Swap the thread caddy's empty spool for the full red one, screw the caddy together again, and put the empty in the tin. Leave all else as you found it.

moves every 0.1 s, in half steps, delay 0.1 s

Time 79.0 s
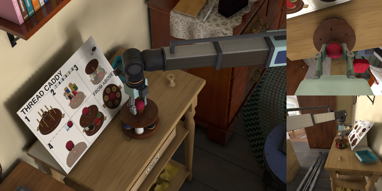C548 R474829534500600500576500565043e499774539

R500502500500624500500
R500502500500626500500
R500502500500626500500
R500502500500626500500
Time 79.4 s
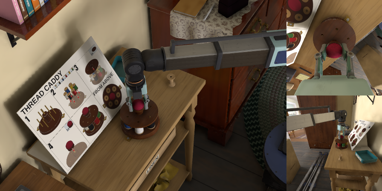C548 R474829534500600500600500495043e499774539

R500502500500626500500
R500502500500626500500
R500502500500626500500
R500502500500624500500
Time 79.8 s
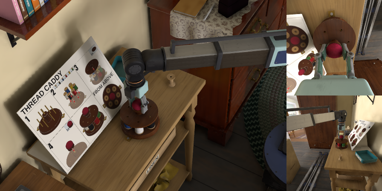C548 R474829534500600500568500427043e499774539

R500502500500624500500
R500502500500626500500
R500502500500626500500
R500502500500626500500
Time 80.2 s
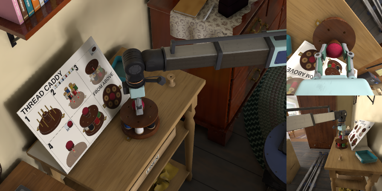C548 R474829534500600500497500400043e499774539

R500502500500626500500
R500502500500626500500
R500502500500626500500
R500502500500626500500
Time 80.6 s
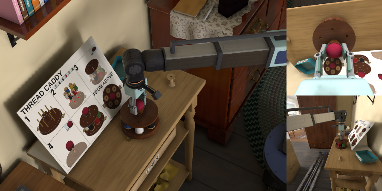C548 R474829534500600500428500430043e499774538

R500502500500626500500
R500502500500626500500
R500502500500626500500
R500502500500626500500
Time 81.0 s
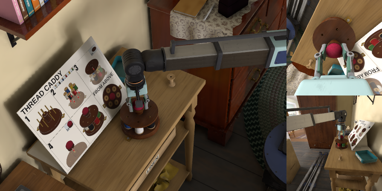C548 R474829534500600500400500491043e499774538

R500500500500624500500
R500500500500624500500
R500502500500620500500
R500500500500598500500
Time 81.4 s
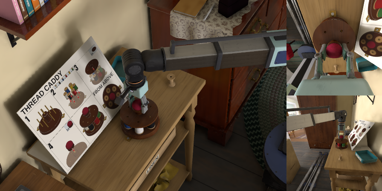C548 R474829534500600500429500570043e499774538

R500500500500568500511
R500502500500536500500
hold
R500502500500504500500
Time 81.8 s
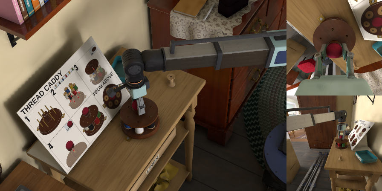C548 R474829534500600500460500592043e499774538

hold
hold
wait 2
R500500500500454500500
R500500500500408500500
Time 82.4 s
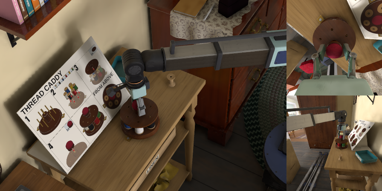C548 R474829534500600500462500592054e499775539

R500500500500376500500
R500500500500370500500
R500500500500368500500
R500500500500366500500
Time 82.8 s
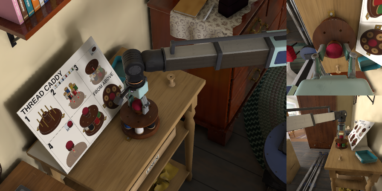C548 R474829534500600500410500543054e499775538

R500500500500366500500
R500500500500366500500
R500500500500368500500
R500500500500368500500
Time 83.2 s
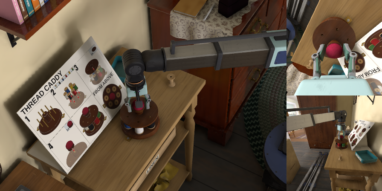C548 R474829534500600500407500462054e499775538

R500500500500368500500
R500500500500366500500
R500500502500366500500
R500500502500368500500
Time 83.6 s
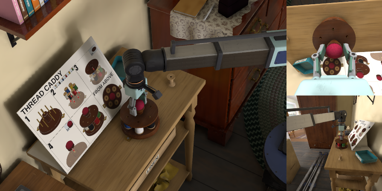C548 R474829534500600500464500407054e499775539

R500500500500368500500
R500500500500368500500
R500500500500366500500
R500500500500366500500
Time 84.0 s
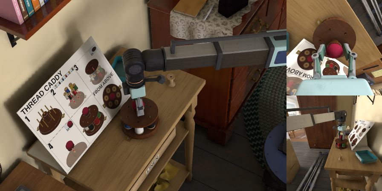C548 R474829534500600499544500410054e499775539

R500500500502366500500
R500500500502368500500
R500500500500368500500
R500500500500368500500
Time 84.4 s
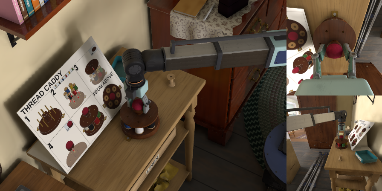C548 R474829534500600500596500471054e499775539

R500500500500366500500
R500500500500366500500
R500500500500366500500
R500500500500376500484
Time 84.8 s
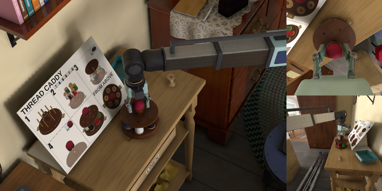C548 R474829534500600500591500541054e499774539

R500500500500418500500
R500500500500468500500
R500500500500510500500
R502500500500536500500
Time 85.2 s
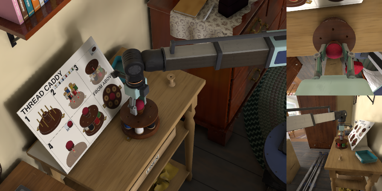C548 R474829534500600500556500583043e499774539

R502500500500568500500
R502500500500598500494
R502500500500616500500
R500500500500624500500
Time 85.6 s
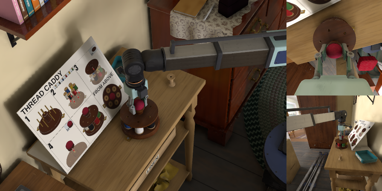C548 R474829534500600500581500558043e499774539

R500500500500626500500
R500500500500626500500
R500500500500626500500
R500500500500626500500
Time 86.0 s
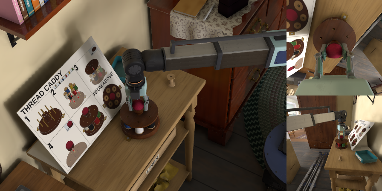C548 R474829534500600500599500486043e499774539

R500500500500626500500
R500500500500626500500
R500500500500626500500
R500500500500624500500
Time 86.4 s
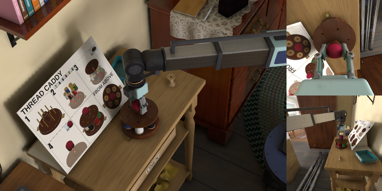C548 R474829534500600500561500420043e499775539

R500500500500624500500
R500500500500626500500
R500500500500626500500
R500500502500626500500
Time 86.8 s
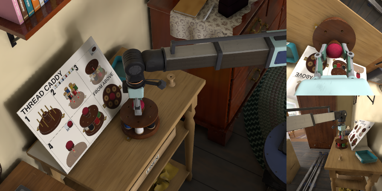C548 R474829534500600500478500402043e499775539

R500500502500626500500
R500500502500626500500
R500500502500626500500
R500500502500626500500
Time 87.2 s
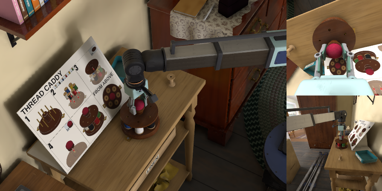C548 R474829534500600500416500445043e499775539

R500500502500626500500
R500500502500626500500
R500500502500626500500
R500500502500626500500
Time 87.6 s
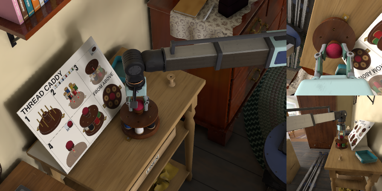C548 R474829534500600500402500520043e499775538

R500500502500626500500
R502500502500620500500
R502500502500596500500
R502500502500568500511
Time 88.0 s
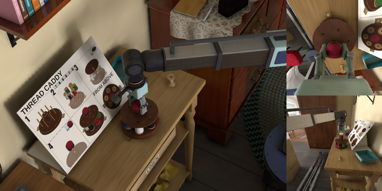C548 R474829534500600500436500577043e499775538

R502500502500536500500
hold
R500500500
R500500498500500500500
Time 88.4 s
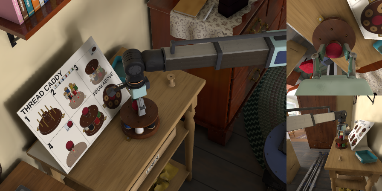C548 R474829534500600500462500592054e499775539

hold
R500500500
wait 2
R500500500500454500500
R500500500500408500500
R500500500500376500500
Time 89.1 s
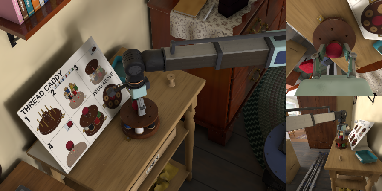C548 R474829534500600500456500590054e499775539

R500500500500370500500
R500500500500368500500
R500500500500368500500
R500500500500366500500
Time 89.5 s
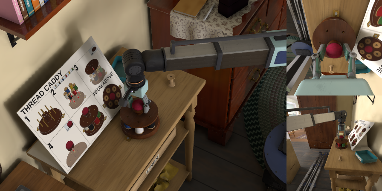C548 R474829534500600500406500533054e499775539

R500500500500366500500
R500500500500366500500
R500500500500368500500
R500500500500368500500
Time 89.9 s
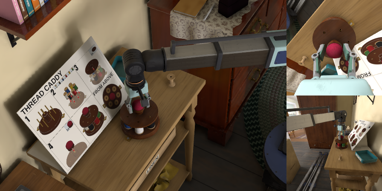C548 R474829534500600500417500444054e499775539

R500500500500368500500
R500500500500366500500
R500500500500366500500
R500500500500366500500
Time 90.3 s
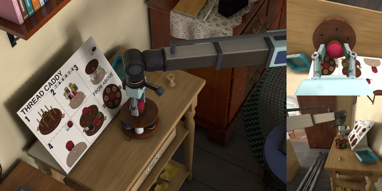C548 R474829534500600500474500403054e499775539

R500500500500368500500
R500500500500368500500
R500500500500368500500
R500500500502366500500
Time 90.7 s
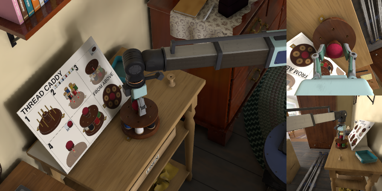C548 R474829534500600499561500421054e499775539

R500500500502366500500
R500500500500368500500
R500500500500368500500
R500500500500368500500
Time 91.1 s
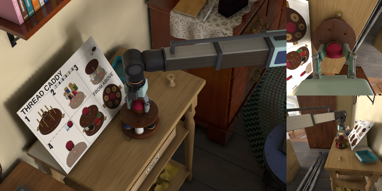C548 R474829534500600500598500481054e499775539

R500500500500366500500
R500500500500366500500
R500500500500376500484
R500500500500418500500
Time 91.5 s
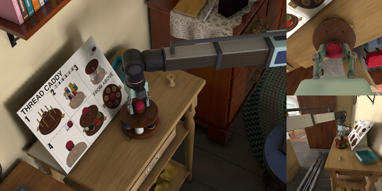C548 R474829534500600500581500559054e499775539

R500500500500468500500
R500500500500510500500
R500500502500534500500
R500500500500566500500
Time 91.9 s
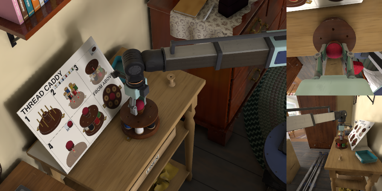C548 R474829534500600500560500580043e499775539

R500500500500598500494
R500500500500618500500
R500500500500624500500
R500500502500624500500
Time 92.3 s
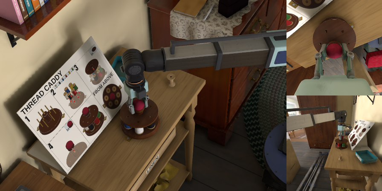C548 R474829534500600500594500533043e499775539

R500500502500626500500
R500500502500626500500
R500500500500626500500
R500500500500626500500
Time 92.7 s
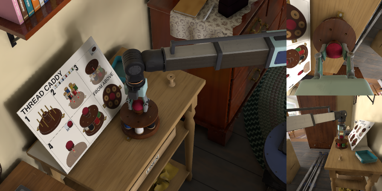C548 R474829534500600500591500458043e499775539

R500500500500626500500
R500500502500626500500
R500500502500626500500
R500500502500626500500
